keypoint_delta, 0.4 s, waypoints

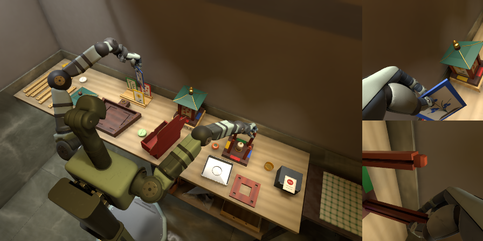R 463 1051 716, 58 78 -25, 42 -3 90, 7, tips 12 25 104, 13 52 106, 6 37 60, -8 34 53. L -210 773 947, 16 98 -14, -75 3 -67, 0, tips 12 -33 105, 14 -46 105, 6 -36 59, -8 -34 53. Base. Camera 1204, 3 79 61, 100 -3 0

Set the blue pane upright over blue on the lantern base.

R499506500503501507498501495t501504499i500496499m500500501r500500501 L500500500t500497499i500502500m500500500r500500501 B500500500
